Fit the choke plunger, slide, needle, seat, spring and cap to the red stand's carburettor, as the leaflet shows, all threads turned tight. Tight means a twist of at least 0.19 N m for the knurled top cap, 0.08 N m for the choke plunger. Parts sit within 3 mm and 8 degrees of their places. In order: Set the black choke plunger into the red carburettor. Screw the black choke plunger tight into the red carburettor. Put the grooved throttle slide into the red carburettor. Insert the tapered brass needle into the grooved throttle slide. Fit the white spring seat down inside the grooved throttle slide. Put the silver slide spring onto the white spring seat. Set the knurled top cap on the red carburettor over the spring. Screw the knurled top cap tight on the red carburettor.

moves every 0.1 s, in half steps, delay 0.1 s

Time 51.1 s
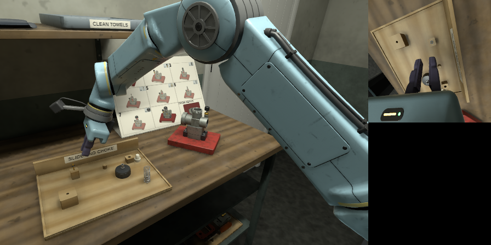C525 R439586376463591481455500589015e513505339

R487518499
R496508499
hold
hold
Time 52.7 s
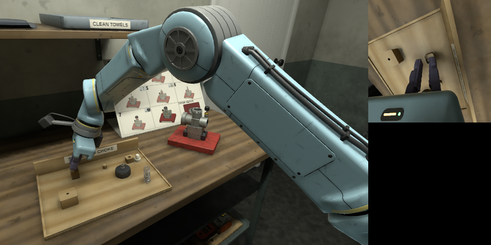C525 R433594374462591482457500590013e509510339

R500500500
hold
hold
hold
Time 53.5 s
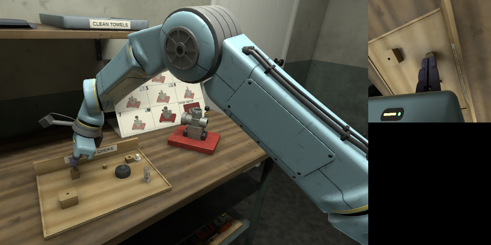C525 R433594374462591482457500590001e509509339

R512450505
R523438513
R547434526
R566436537
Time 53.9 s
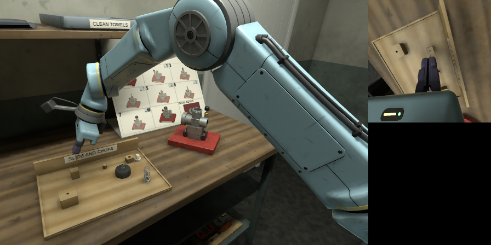C525 R438581377462591482457500590002e515503338

R582444549
R591456555
R594464557
R595468559
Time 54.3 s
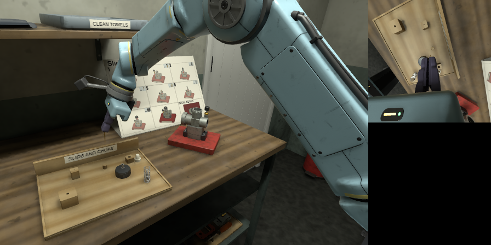C525 R457571389461590482457500590002e527494341

R595472561
R596476564
R594480566
R593482567
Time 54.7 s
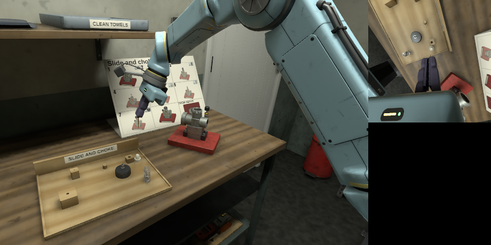C525 R478565402461590482457500590002e538491347

R590484570
R589486572
R588490573
R586490572
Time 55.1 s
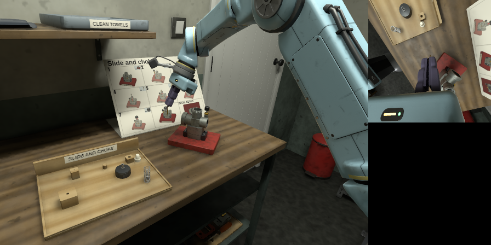C525 R497562418461590482457500590002e546493355

R579492568
R572496564
R560500553
R546502541
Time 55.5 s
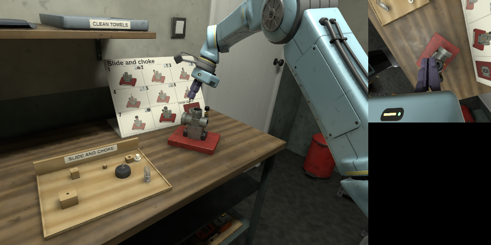C525 R513561432461590482457500590002e553498364

R530502527
R517504518
hold
hold
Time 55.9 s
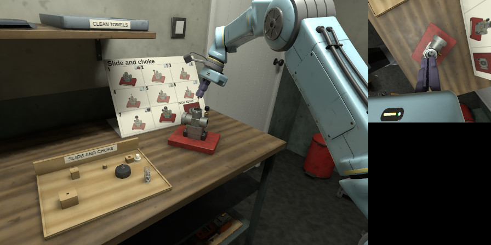C525 R517562436461590482457500590002e555500367

R500500500
hold
R500502500
R500508500
R500516500501500499500
R501524499503500500500
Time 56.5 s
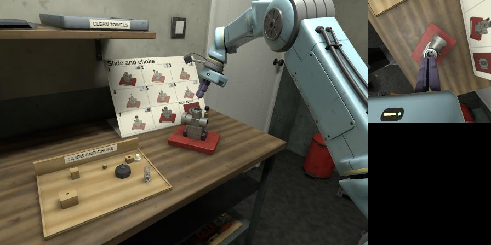C525 R517563436461590482457500590002e555501367

R501528499504500501500
R501528499
R500526500503500500500
R500522500
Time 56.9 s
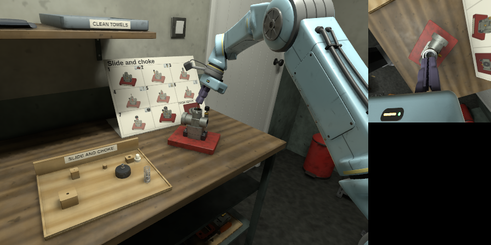C525 R517569436461591484457498590002e555501367

R500516500501500499500
R500512500
R500506500
hold
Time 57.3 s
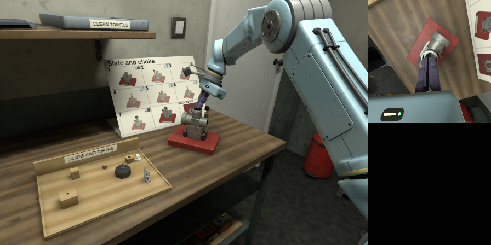C525 R517572436462591485457497590002e554501367

R500500500
hold
R500500500
R500500500500500500510
hold
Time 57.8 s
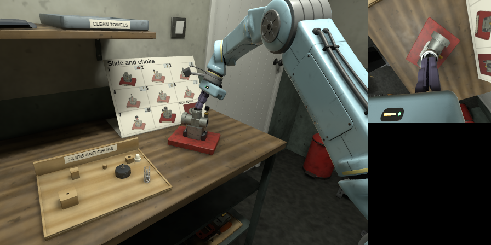C525 R517572436462591485457497590003e554501367

R500500500500500500505
hold
hold
hold
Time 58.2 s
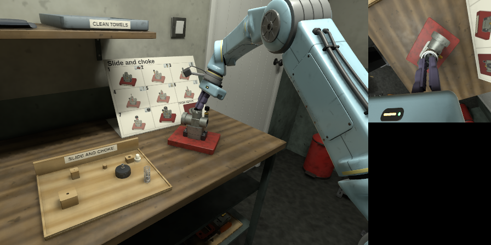C525 R517572436462591485457497590006e554501367

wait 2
R489492488501498499516
R474486472503496497500
R453490450504494493500
R437502435505490488500
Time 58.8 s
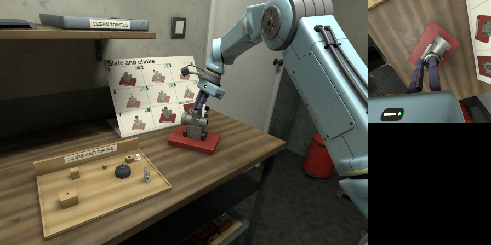C525 R514570432463592485455496589022e551497363

R424512426506486484500
R422518428509484481500
R418526432512482478500
R414530437513480477500
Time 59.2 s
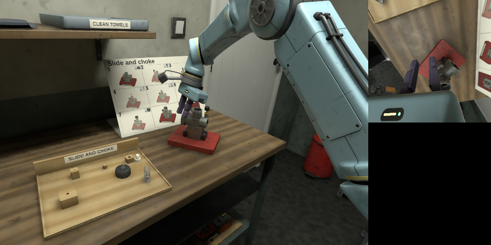C525 R498574416477596488446497584022e539494352

R415538442513480479500
R416544449513482479500
R423550458512484484500
R432554466509486487500e445534483
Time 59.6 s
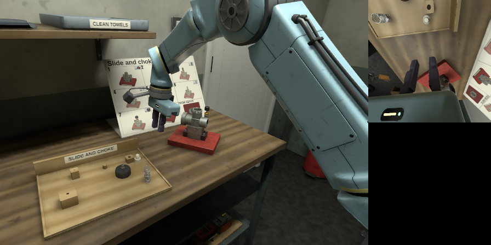C525 R480582404493600495434499575022e524499344

R453550477508492491500e460530494
R469546486505494494500e469526496
R484534491
R493520496
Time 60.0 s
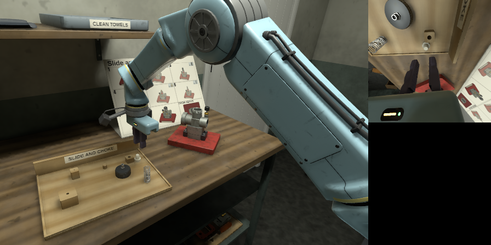C525 R470593399500600500429500571022e517505344

hold
hold
R500500500
hold
R500504500
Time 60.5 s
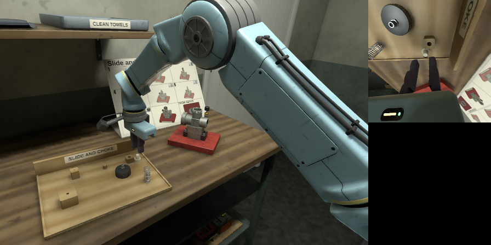C525 R470594399500600500429500571022e516505344

R503514500
R503524500
R503526500
R501522499
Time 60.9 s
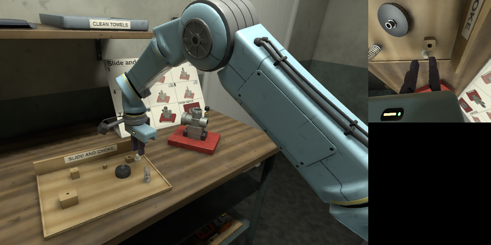C525 R470598399500600500429500571022e515507345

R503514497
R503506497
R501502499
hold
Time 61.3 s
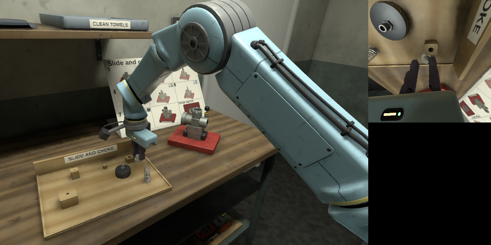C525 R471600399500600500429500571022e515507345

R500500500500500500478
hold
hold
hold
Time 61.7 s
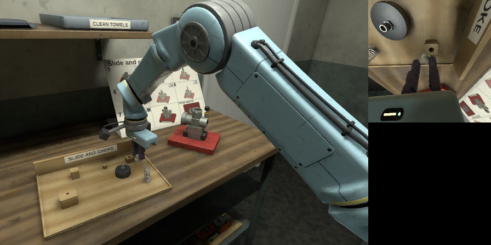C525 R471601399500600500429500571012e515507345

hold
hold
hold
hold
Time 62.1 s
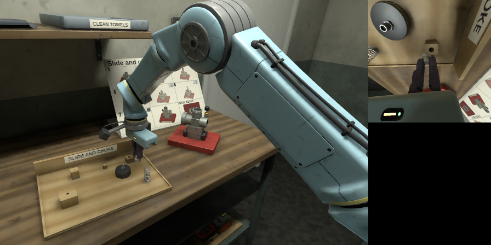C525 R471601399500600500429500571010e515507345

R503480500500498500500
R510458501500492500500
R523436504500482500500
R537424509500472500500
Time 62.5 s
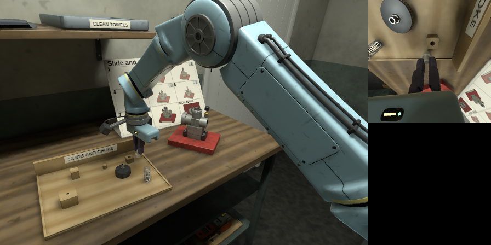C525 R473593399500600500424500566010e519502343

R553420515501462499500
R568426520500452497500
R576438526499444499500
R581446535499440499500
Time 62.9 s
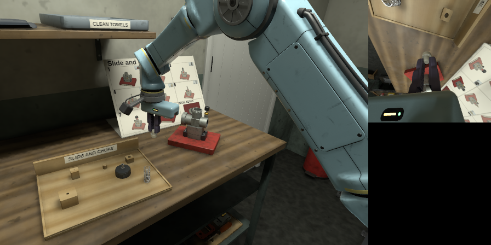C525 R487577403500600500406500535010e532492344

R580454545499440499500
R577462555500438500500
R573468565500440500500
R566474573501444499500
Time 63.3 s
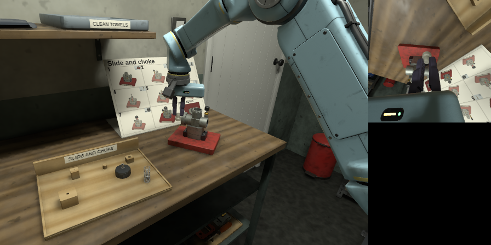C525 R504568415500600500400500491010e544489350

R557484575501452499500
R546492571500462500500
R536500562500474500500
R525506547500484500500
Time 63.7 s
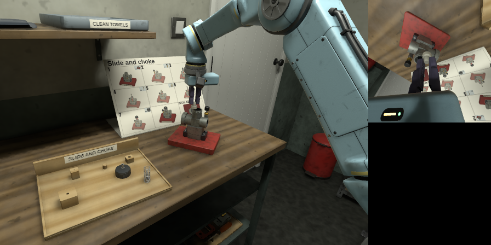C525 R514566430500600500407500463010e549495359

R514508532
R508508518500498500500
R502504507
hold
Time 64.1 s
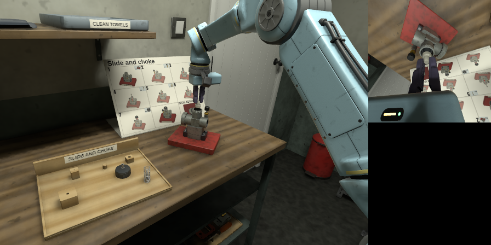C525 R516567435500600500409500459010e550498363

hold
hold
R500502500
R499506501
R499510501
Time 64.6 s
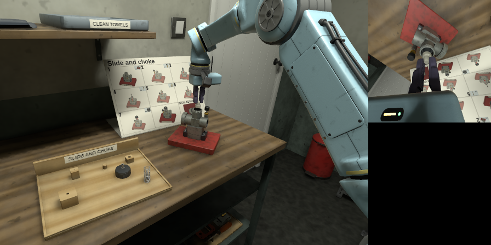C525 R516567435500600500409500459010e550498363

R499510501
R500510500
R500512500
R500512500
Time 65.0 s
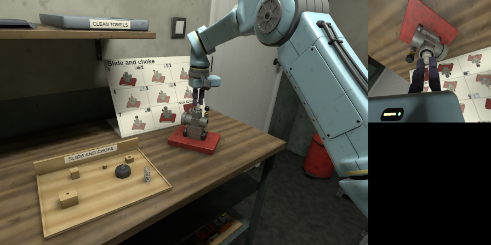C525 R516570435500600500409500459010e550499364

R500510500
R500510500
R500510500
R500510500
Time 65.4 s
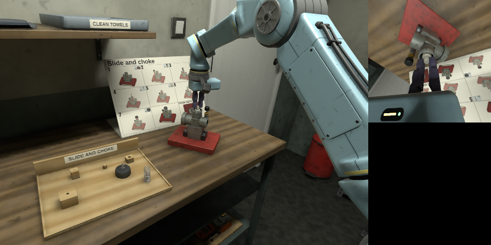C525 R516572435500600500409500459010e550499364

R500510500
R500508500
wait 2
R500506500
R500504497
hold
